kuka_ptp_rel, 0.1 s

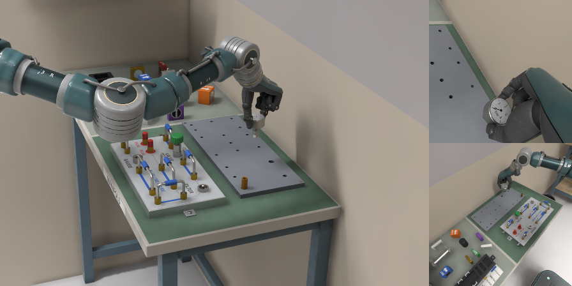R joints 71 38 -61 67 72 -62 -6, 712 -191 116, -1 -1 -100, 88 48 -1, 22, tips 15 21 124, 15 72 125, 7 44 63, -10 42 56, -22 42 51. Torso joints 690. Base. Camera 8 -1581 840, 35 82 -45, 92 -38 2

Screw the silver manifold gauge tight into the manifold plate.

PTP_REL {A1 -1.24, A2 2.64, A3 -0.07, A4 6.41, A5 -1.27, A6 -0.44, A7 4.17}
GRIP(6.9)
